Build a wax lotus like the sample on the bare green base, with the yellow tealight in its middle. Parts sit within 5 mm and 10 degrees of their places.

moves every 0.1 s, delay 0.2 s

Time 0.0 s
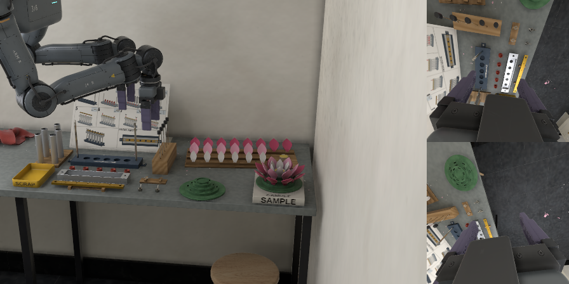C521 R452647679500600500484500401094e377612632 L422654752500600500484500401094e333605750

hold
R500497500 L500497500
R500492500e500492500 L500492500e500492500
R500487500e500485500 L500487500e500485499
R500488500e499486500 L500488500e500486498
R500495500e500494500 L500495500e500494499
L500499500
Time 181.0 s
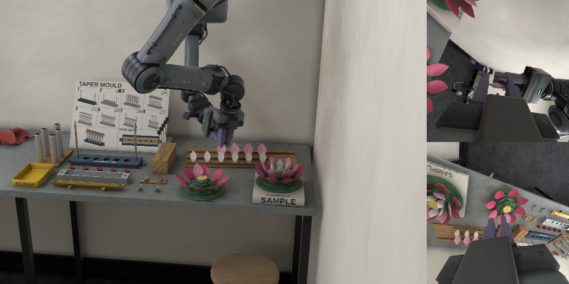C521 R511672699487597521409496459015e452593636 L513669708543523413513403480037e480592817

R500496499
R501490498
R503484497
R504479496
R503483494500499500500
R502493493500496500500
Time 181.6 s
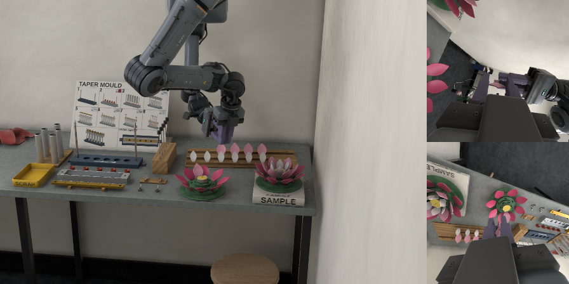C521 R511666698487597521409497459015e458597627 L513669708543523413513403480037e480592817

R502499489500492499500
R505501482499488498500
R507501476498485497500
R508501475499483496500
R507501474499482497500
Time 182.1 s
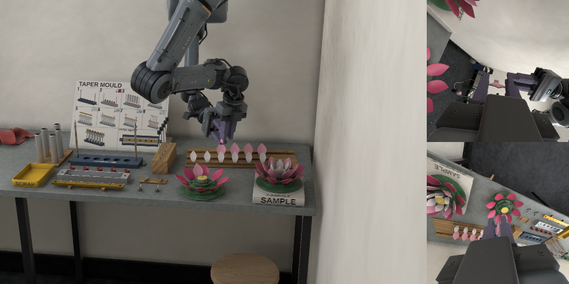C521 R514664689487598517417499444015e461597620 L513669708543523413513403480037e480592817

R506502475499483497500
R508502474498483496500
R507501474498483496500
R509501473498483497500
R507501475499483497500
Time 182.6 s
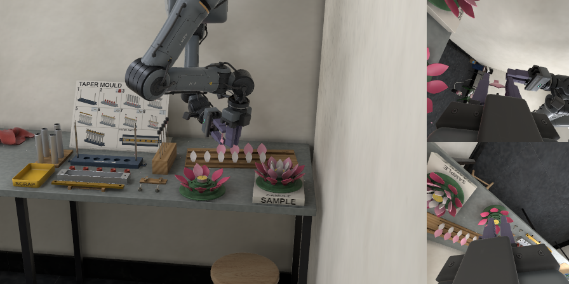C521 R518664675489599510440502420015e457592616 L513669708543523413513403480037e480592817

R508501475499483496500
R508502474498483496500
R509502475498483497500
R508501475499483497500
R507501475499483497500
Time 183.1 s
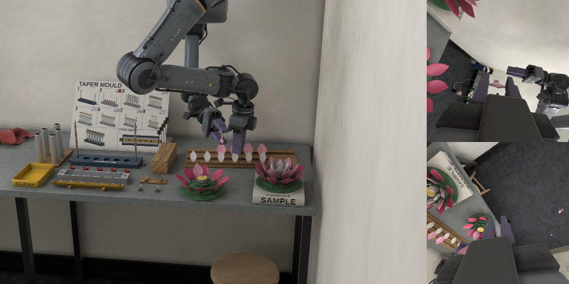C521 R522665662492600505467502406015e450588619 L513669708543523413513403480037e480592817

R508501475498483496500
R510501474498483496500
R508501475498483497500
R506501480499486497500
R505501486499491498500
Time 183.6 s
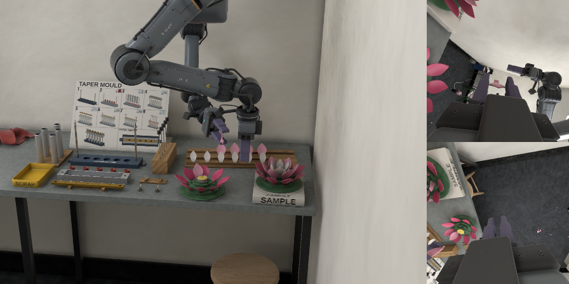C521 R527665648497600501499501400015e443585631 L513669708543523413513403480037e480592817

R502501493499495499500
R501500496
hold
hold
hold
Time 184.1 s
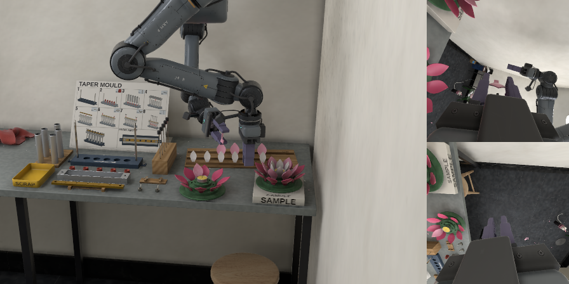C521 R528666643500600500512500401015e442585636 L513669708543523413513403480037e480592817

L499502502506498503500
L498504505512496507500
L496508508520493512500
L496512512527492515500e495491508
L497516517532493517500e500495504
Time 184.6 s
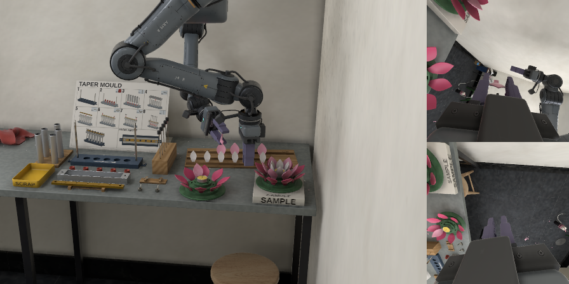C521 R528666643500600500512500401015e442585636 L512671710545543421524410465037e478589820

L498520522535493519500e502503497
L492524520537489521500e495518479
L485528517538483521500e489532457
L482530516537484520500e496537445
L485530516534487519500e511534443
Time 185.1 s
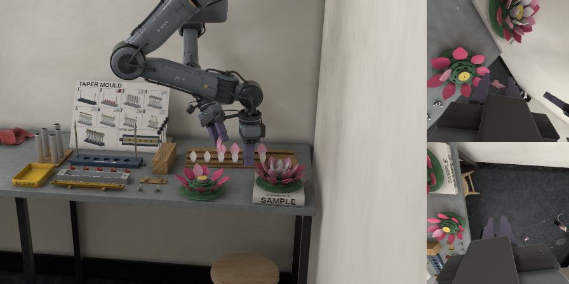C521 R528666643500600500512500401015e442585636 L508682720530592475561462430037e476595812

L491525514527490516500
L494519509520493512500
L497511506511497506500
R500500500
L500501502501500500500
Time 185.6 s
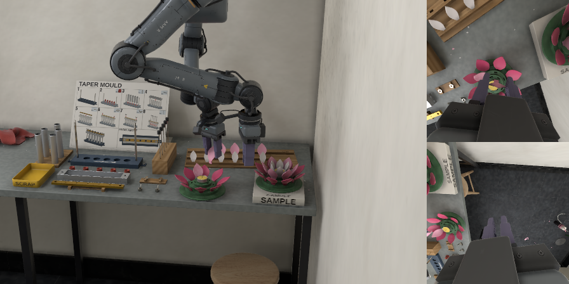C521 R528666643500600500512500401015e442585636 L502693726506598520576509435037e482606791

hold
hold
L500508500499500501500
L501517500
L499522500499500501500
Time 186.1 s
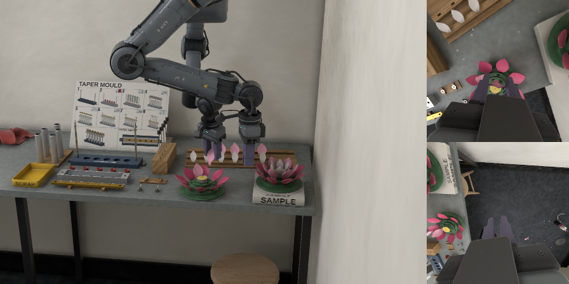C521 R528666643500600500512500401015e442585636 L503694726505598521576510435037e480606790

L500523500499500501500
L500520500
L500515500
L500510500
L500506500
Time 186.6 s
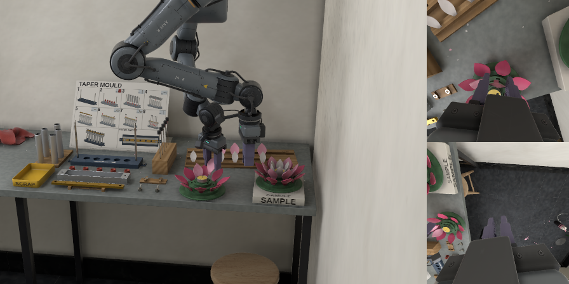C521 R528666643500600500512500401015e442585636 L502705726503598520575511435037e472607784

L500503500
hold
hold
hold
L500502499
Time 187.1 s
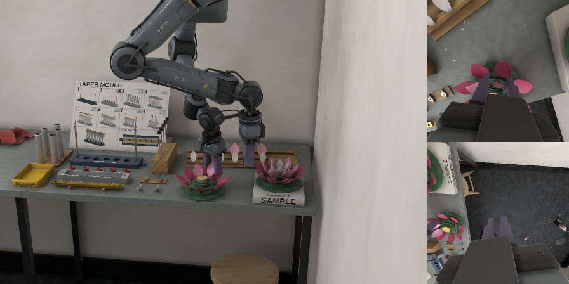C521 R528666643500600500512500401015e442585636 L502708727503598520575511435037e471607783

L500504499
L500503499
L500502500
L499502499
hold
L498503498
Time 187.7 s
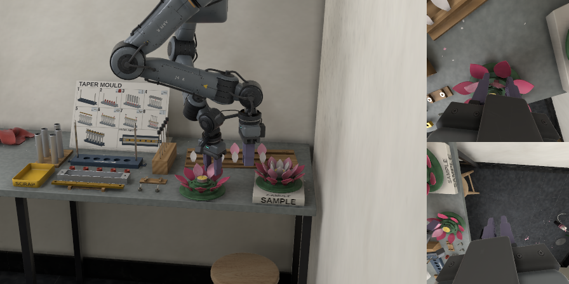C521 R528666643500600500512500401015e442584636 L502709726503598520575511435037e471607782

hold
L500502499
L501502500
L502503499
L503503499
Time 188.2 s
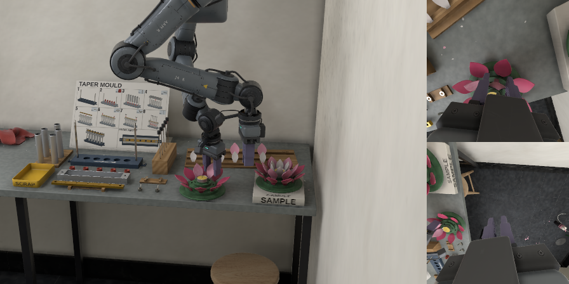C521 R528666643500600500512500401015e442585636 L502709725503598520575511435037e471607781

hold
hold
hold
L500501501495500500500
L500503503490500500500
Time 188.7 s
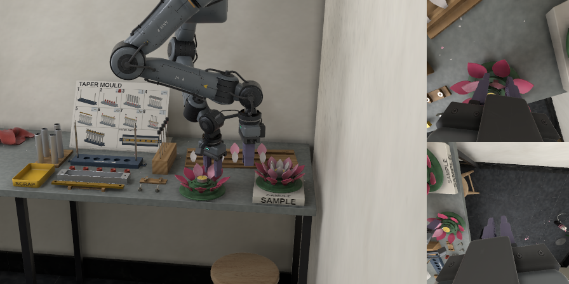C521 R528666643500600500512500401015e442585636 L503710725503598520575511435037e471607781

L500504504487500500500
L500504504488500500500
L500503503492499501500
L500503502496500502500
hold
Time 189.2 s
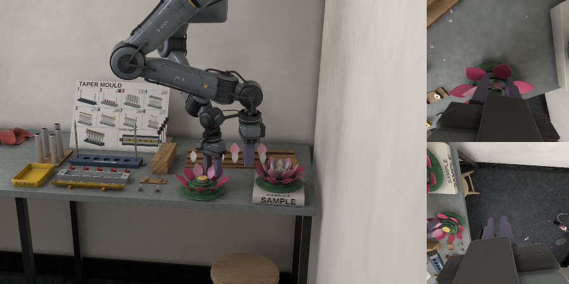C521 R528666643500600500512500401015e442585636 L503712727502600500576498435037e460603786

hold
L499501501500500500500
hold
hold
L499500501500500501510
